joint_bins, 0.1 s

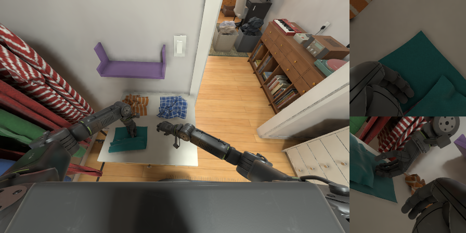R joints 22 20 -62 89 40 -26 -13, 434 88 887, 16 30 -94, 44 83 34, 30, tips 13 18 104, 18 61 105, 3 61 105, -11 61 103, -23 62 91. L joints 42 40 -69 71 67 -78 35, 427 271 856, -76 -10 -64, -64 -8 76, 30, tips 13 -18 104, 17 -60 105, 3 -60 106, -11 -61 102, -23 -63 92. Torso joints 888. Base. Head 0 57. Camera 131 17 1548, 53 -1 -85, 0 -100 1

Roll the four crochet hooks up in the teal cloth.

128 128 128 128 128 128 128 97 128 128 128 128 128 128 128 128 128 128 128 128 128 128 128 129 128 124 127 130 131 128 95 128 128 128 128 128 128 128 128 128 128 128 128 128 128 128 128 128 128 128 128 128
